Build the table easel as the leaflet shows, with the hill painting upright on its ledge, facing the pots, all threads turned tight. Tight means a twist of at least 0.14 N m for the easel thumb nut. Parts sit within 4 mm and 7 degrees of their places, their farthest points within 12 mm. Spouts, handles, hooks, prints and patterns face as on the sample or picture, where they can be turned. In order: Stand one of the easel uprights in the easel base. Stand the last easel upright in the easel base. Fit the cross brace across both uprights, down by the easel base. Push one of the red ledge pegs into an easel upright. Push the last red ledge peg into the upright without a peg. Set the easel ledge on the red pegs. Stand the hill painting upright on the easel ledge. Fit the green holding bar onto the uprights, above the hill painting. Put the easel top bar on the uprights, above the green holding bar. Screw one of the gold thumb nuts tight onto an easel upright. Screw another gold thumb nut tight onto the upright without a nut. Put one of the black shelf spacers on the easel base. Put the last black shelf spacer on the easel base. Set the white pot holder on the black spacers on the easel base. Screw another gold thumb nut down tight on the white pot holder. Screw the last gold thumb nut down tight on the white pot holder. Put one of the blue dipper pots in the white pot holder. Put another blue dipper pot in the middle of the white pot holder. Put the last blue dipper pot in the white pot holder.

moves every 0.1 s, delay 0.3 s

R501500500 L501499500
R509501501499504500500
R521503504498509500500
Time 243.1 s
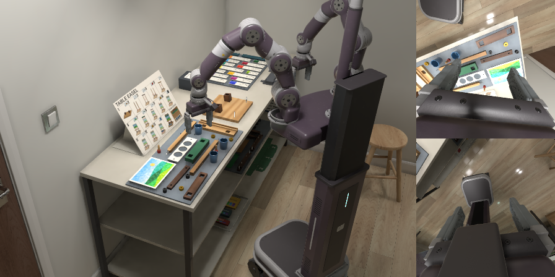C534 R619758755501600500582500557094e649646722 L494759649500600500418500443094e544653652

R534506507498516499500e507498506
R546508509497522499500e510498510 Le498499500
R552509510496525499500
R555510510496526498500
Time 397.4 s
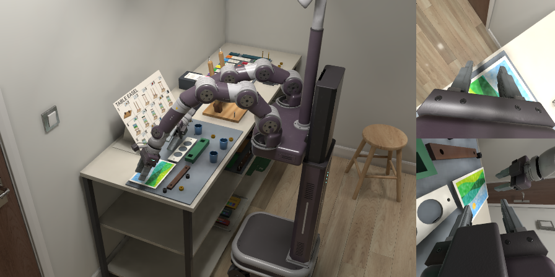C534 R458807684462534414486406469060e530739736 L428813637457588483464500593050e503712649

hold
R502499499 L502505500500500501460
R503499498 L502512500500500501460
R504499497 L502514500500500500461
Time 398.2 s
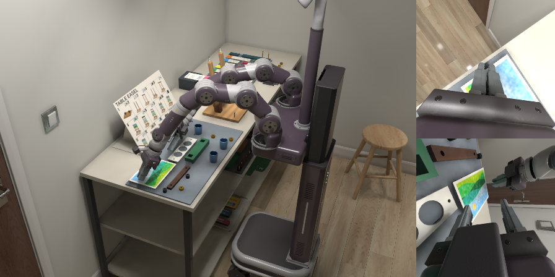C534 R458807683462534414486406469060e530738736 L428818637456588483464500593000e502716648

R503499498 L502506500
R503499498 L501504501
R504499498 L501504501
R504499498501500499500 L501505501
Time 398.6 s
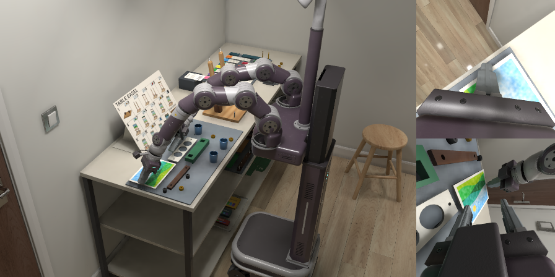C534 R459807682462534414486406469060e530738735 L429823636457588483464500593000e501720648

R503499498 L502506501
R502498498500500500500 L502504501
hold
hold
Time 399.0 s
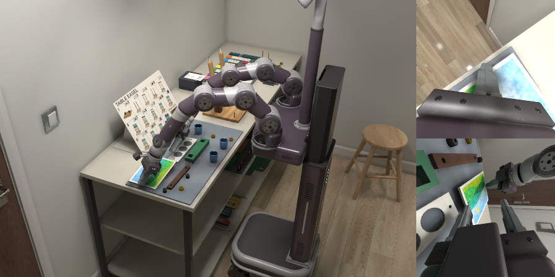C534 R460807681462535414485406468060e531737734 L428825636456588483464500593000e501722648

hold
R500506499499500500472
R499512496499500501500
R498515495499500501500
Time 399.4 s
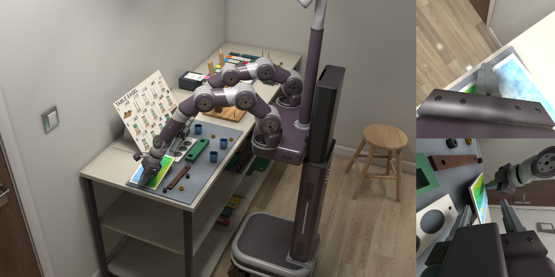C534 R461807681462535414486406468060e531737734 L429825636456588483464500593000e501722648

R498515495498500501500
R498513495
R498510494
R497506492
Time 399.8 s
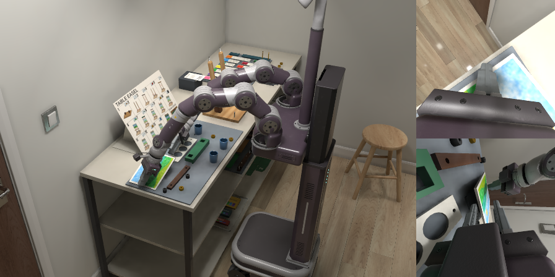C534 R460813678462533413487406470032e530744733 L429825636456588483464500593000e501722648

R497503491
R497503491
R497502492
R499501495
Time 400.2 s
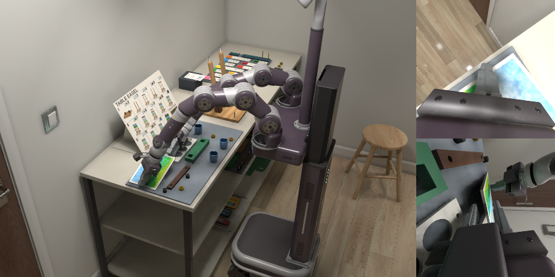C534 R458817675462532413487405471032e529749731 L429825636456588483464500593000e501722648

hold
hold
R501499501500500500468
hold
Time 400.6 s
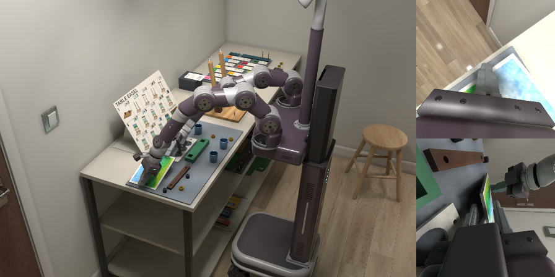C534 R457818673462532413487405471032e529751730 L429825636456588483464500593000e501722648

hold
hold
L502501501
L502494501
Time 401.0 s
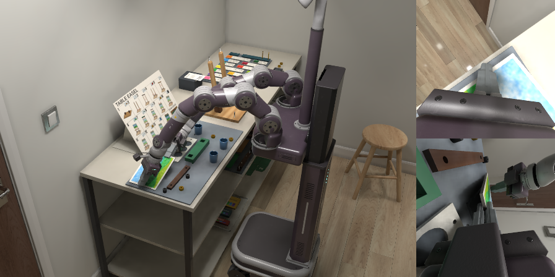C534 R457817673462532413487405471006e529751730 L429825636456588483464500593000e501722648

R501499500 L502485500
R501493500 L499476496
R502485500 L498473492
R502482501 L497472489
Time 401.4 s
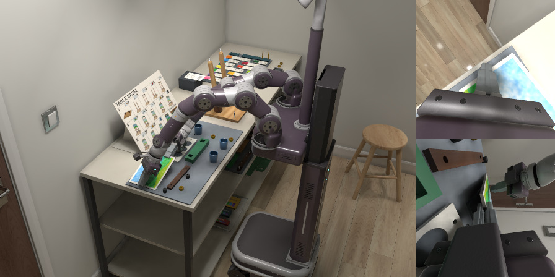C534 R457817673462531413487405472006e529752730 L429823636456588483464500593000e501720648

R501479500 L496473487
R501479500499500501500 L497478489
R501479500 L498484493
R502481501 L499491496
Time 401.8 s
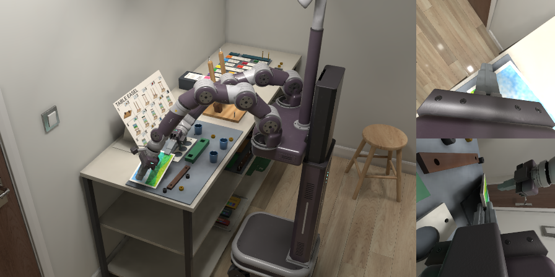C534 R457811673462533414486406470005e529744730 L427812632456588483464500593000e502711646

R501484501
R501490500
hold
hold
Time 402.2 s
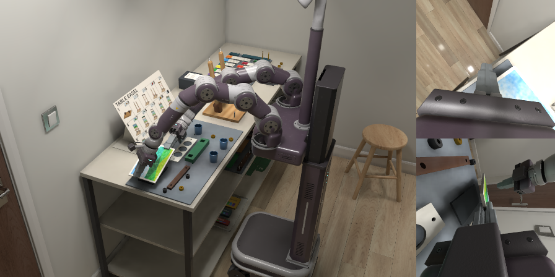C534 R457804673462532413487405471005e530738730 L426808629456588483464500593000e503709644

hold
R501487501 L508494491500499499540
R501474501 L515490479500498498500
R502463500 L522485468500497496500
R503459500 L528483460500497495500
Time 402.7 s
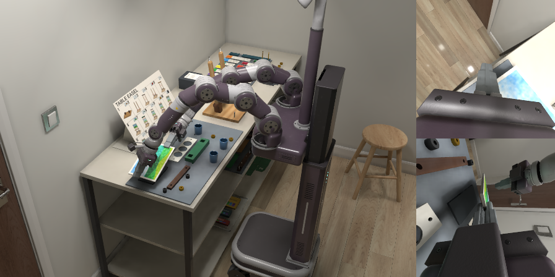C534 R457803673462532413486405471005e531736730 L426808629457588483464500593003e503708644

R502464500 L532483459500496493500
R501474501 L535482461500495493500
R501486501 L541485468500494492500
L544488475500494491500
